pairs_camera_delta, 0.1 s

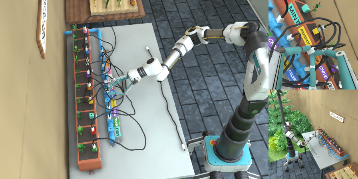R -148 7 1740, -87 47 14, -46 -88 12, 9, tips 0 -14 198, -5 7 193, -10 4 197. Base. Camera 2294, 0 -62 -78

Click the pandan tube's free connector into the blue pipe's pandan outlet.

position x=-8 y=+14 z=+16 rotation rx=-2.6 ry=-1.0 rz=+2.7 grip=+35 thumb thumb_x=+0 thumb_y=+34 thumb_z=-15 index index_x=-22 index_y=-23 index_z=-17 middle middle_x=+40 middle_y=-20 middle_z=-22 | base forward=+0 left=+0 turn_left=+0.0
